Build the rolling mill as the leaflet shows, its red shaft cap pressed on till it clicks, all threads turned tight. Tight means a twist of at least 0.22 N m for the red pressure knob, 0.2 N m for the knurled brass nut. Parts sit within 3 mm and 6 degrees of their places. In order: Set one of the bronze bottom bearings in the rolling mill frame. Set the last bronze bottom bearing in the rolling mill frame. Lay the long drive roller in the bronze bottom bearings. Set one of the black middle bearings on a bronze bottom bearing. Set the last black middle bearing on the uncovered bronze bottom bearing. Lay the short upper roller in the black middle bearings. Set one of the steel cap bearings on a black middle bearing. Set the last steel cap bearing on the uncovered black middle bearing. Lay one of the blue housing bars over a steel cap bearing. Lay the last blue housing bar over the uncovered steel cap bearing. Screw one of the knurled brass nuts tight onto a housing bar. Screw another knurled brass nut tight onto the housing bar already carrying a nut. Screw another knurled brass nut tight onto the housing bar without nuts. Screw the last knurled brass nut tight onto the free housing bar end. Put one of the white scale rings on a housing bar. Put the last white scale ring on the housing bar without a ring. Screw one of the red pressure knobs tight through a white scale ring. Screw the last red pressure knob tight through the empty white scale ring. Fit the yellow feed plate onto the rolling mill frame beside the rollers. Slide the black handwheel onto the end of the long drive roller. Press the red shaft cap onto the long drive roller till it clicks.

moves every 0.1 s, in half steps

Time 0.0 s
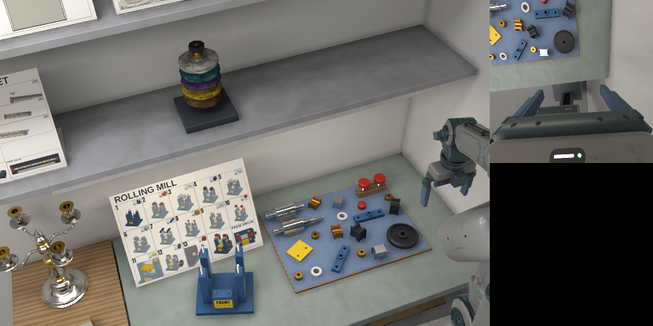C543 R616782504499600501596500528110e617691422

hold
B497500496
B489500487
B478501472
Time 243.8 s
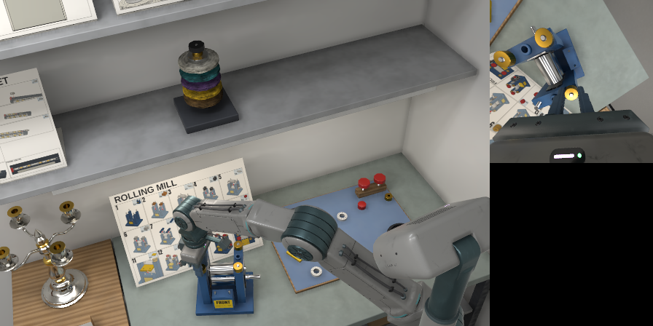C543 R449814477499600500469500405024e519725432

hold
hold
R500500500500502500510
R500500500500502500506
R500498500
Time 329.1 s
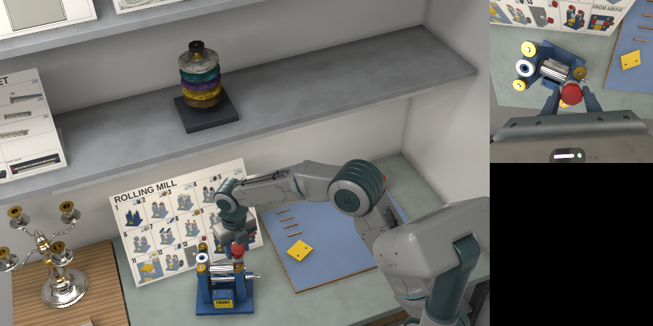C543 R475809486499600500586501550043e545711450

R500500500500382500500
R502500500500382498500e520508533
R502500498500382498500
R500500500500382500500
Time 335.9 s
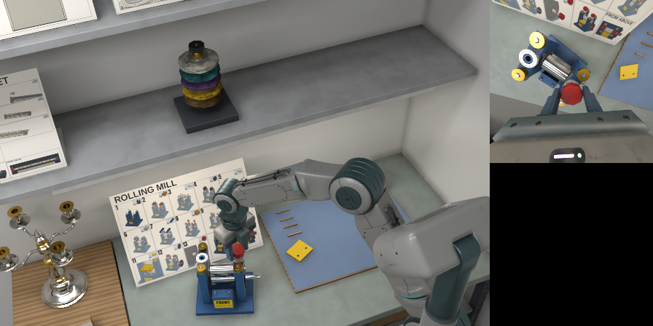C543 R475809486499600500574501567043e546711451

R500500500500382498500
R502500500500382498500
R500500500500382500500
R500500500500382500500e522512535
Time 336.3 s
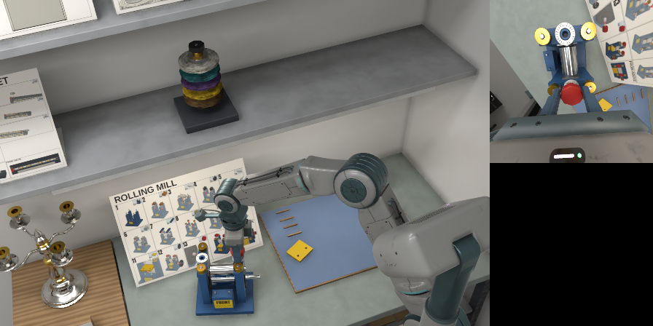C543 R475809486499600500491500600043e549713457

R500500500500382500500
R502500500500382500500
R500500500500382500500
R500500498500382500500
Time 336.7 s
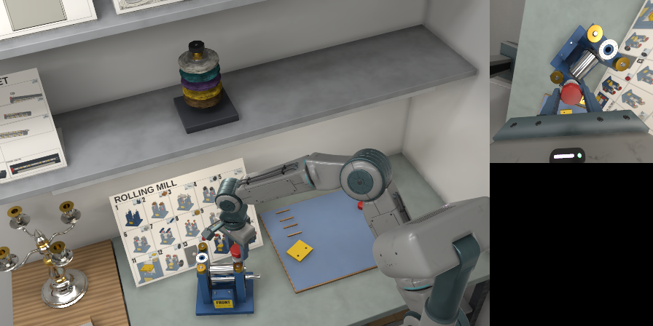C543 R475809486499600500421499561043e553715464

R500500500500382500500
R502500500500382500500
R500500500500382500500
R500500500500382500500
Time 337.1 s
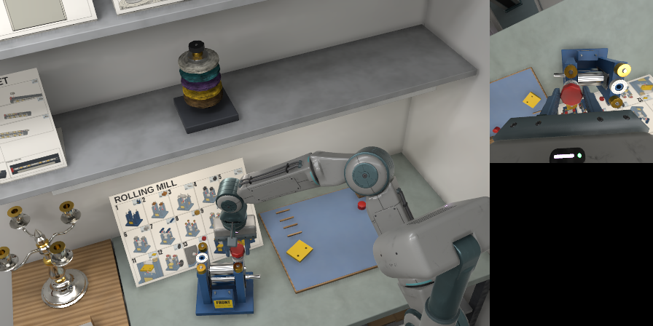C543 R475809486499600500401499484043e556719470

R500500500500390500460
R502500500500428500460
R500500500500470500461
hold
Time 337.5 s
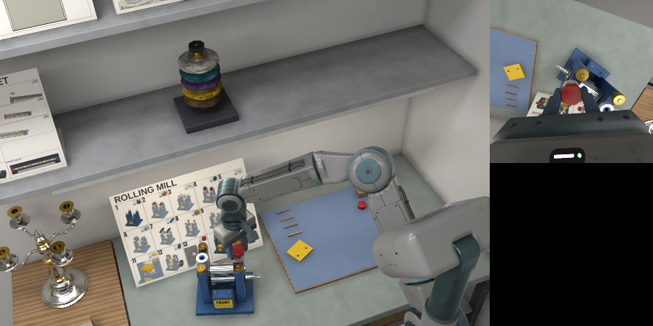C543 R475809486500600500423500436038e558722474

R500500500500508500500
R500500500500546500500
R500500500500588500500
R500500500500612500500
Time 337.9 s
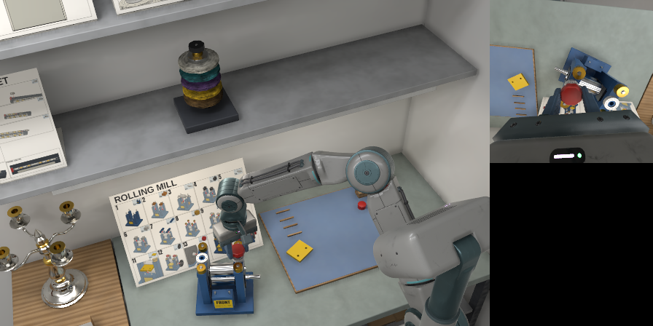C543 R475809486500600500408499461038e556720472

R500500500500618500500
R500500500500618500500
R500500500500620500500
R500500500500618500500
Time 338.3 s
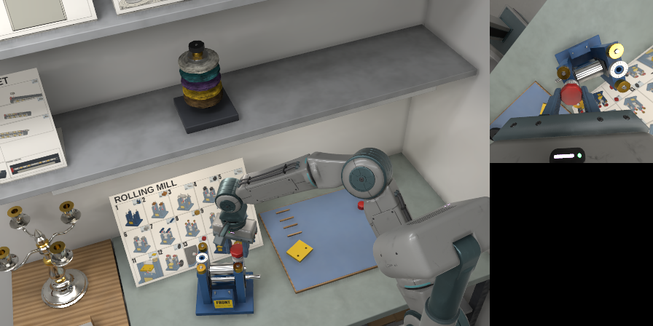C543 R475809486499600500409500541038e553716465

R500500500500618500500
R500500500500618500500
R500500500500618500500e487490475
R500500500500618500500
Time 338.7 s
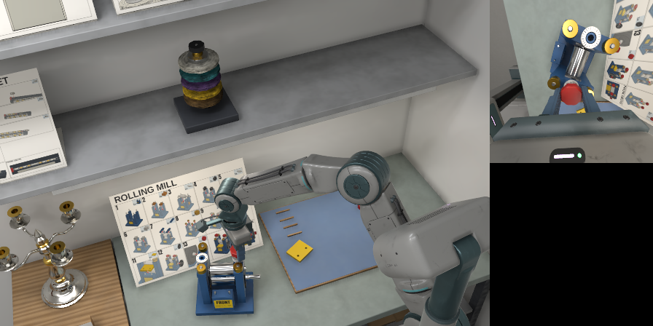C543 R475809486499600500468500595038e550714459

R500500498500618500500
R500500498500618500500
R500500498500618500500
R500500498500618500500
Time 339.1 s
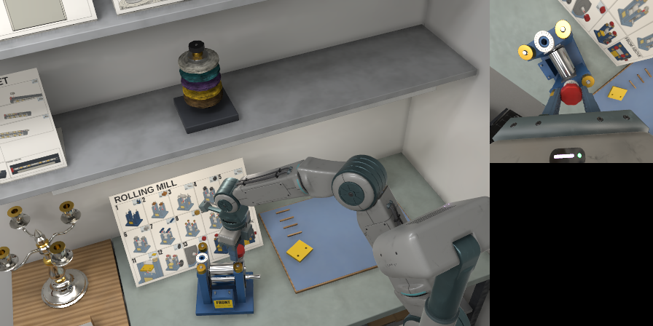C543 R475809486499600500538500592038e547712453

R500500498500618500500
R500500498500618500500
R500500498500618500500
R500500498500618500500
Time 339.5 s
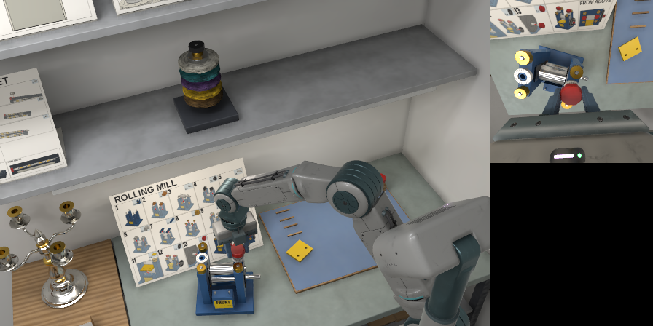C543 R475809486499600500597501525038e543711448

R500500498500618500500
R500500498500618500500
R500500498500618500500
R500500498500618500500
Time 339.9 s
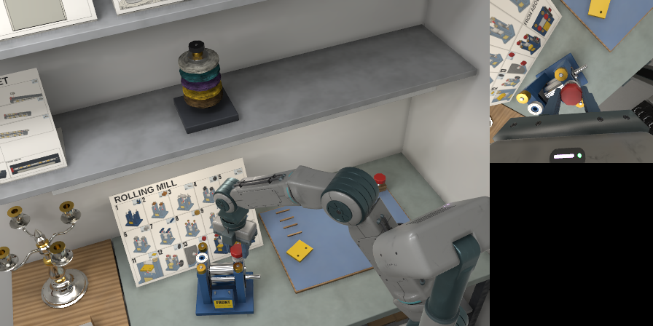C543 R475809486499600500589501455038e540711443

R500500498500618500500
R500500498500618500500
R500500498500612500500
R500500498500574500500
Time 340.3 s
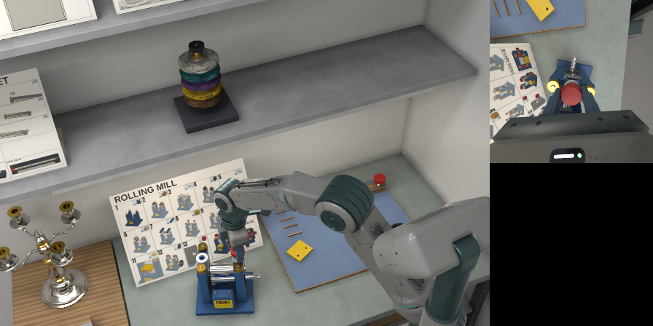C543 R475809486499600500519500402038e537711438

hold
hold
R500500498500500500500
hold
hold
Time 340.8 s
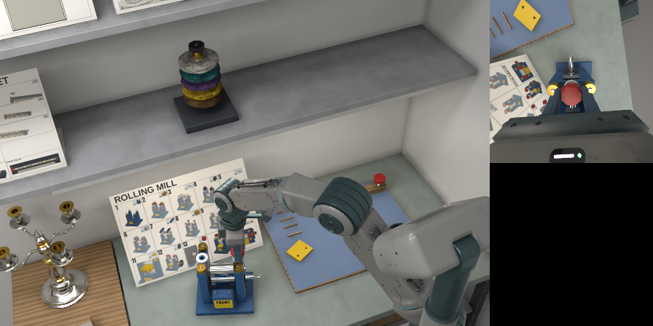C543 R475809486499600500505500400038e536711437

R500500498500498500510
R500500498500498500505
R500500500
hold
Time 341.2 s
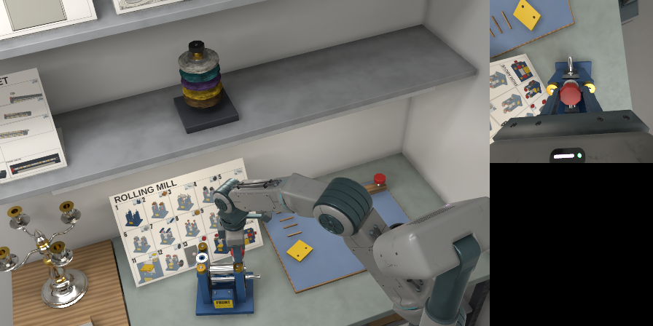C543 R475809486499600500506500400043e536711437

R500500502500474500500
R500500500500430500500
R500500500500394500500
R502500500500380500500
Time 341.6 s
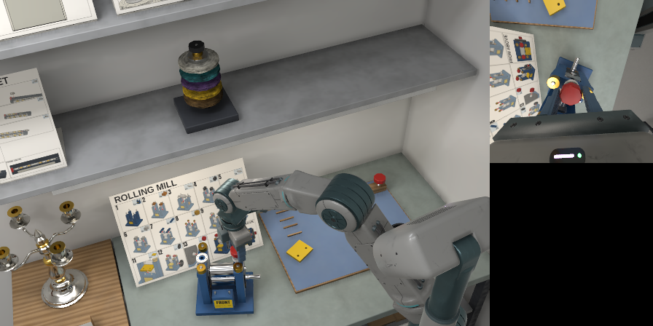C543 R475810486500600500554500416043e538711439

R500500500500378500500
R500498500500378500500
R500498500500378500500
R500500500500378500500e522502533
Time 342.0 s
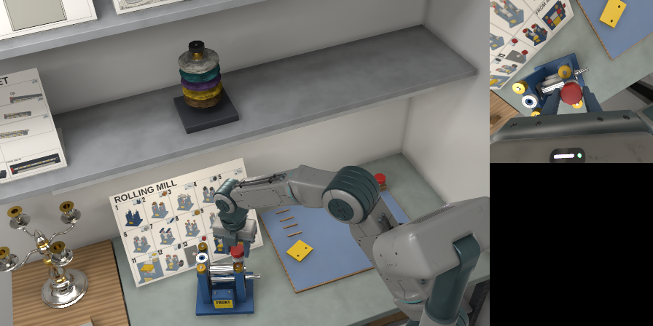C543 R475809486499600501599501485043e541711444

R500502500498378500500
R502500500498378500500
R500500500500378500500
R500500500500378500500
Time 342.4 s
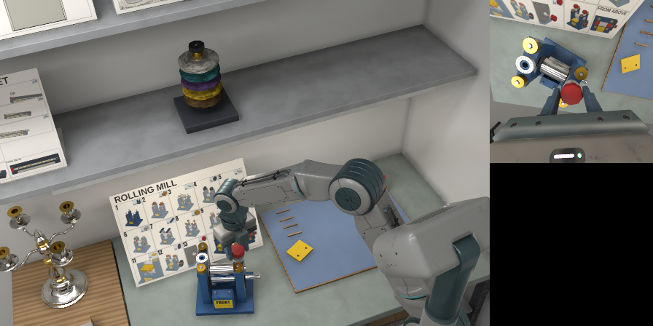C543 R475809486499600500576501564043e545711450

R500500500500378500500
R502500502500378500500
R502500500500378500500
R500500500500378500500
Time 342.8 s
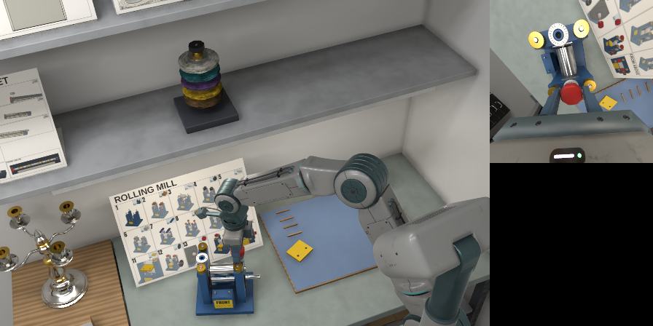C543 R475809486499600500502500600043e548713456

R500500500500378500500
R500500500500378500500
R500500498500378500500
R500500500500378500500
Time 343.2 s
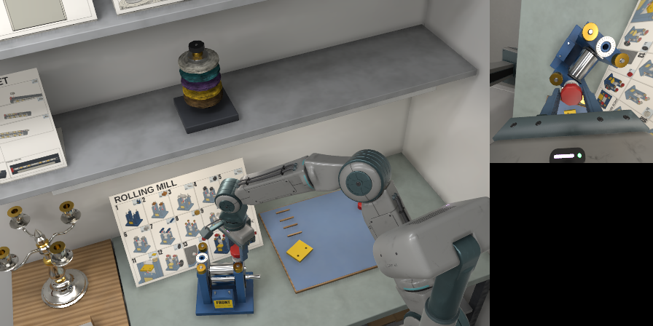C543 R475809486499600500426500567043e552715462

R500500500500378500500
R502500500500378500500
R500500500500378500500
R500500500502378500500
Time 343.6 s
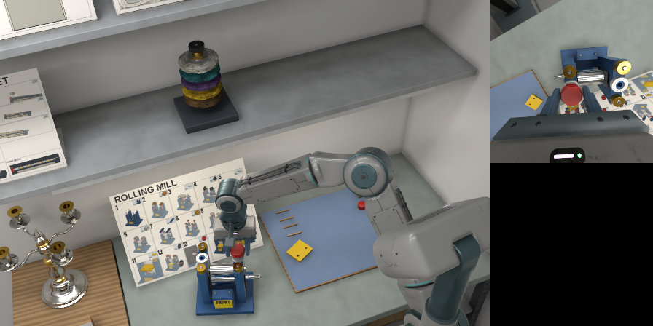C543 R475809486500600500401500489043e555718468

R500500500500404500489
R500500500500450500500
R500500500500486500500
hold
